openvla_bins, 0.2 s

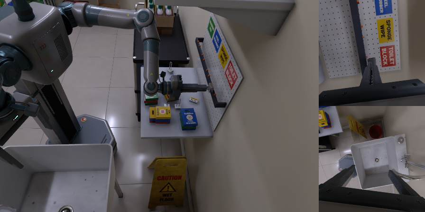R -385 117 603, -7 62 78, -28 74 -61, 128. L 217 -88 957, 99 -1 10, 7 -63 -77, 3. Base. Camera 974, 7 -62 -78

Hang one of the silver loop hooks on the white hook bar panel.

128 128 128 128 128 128 255 129 128 128 129 129 128 1 128 128 128
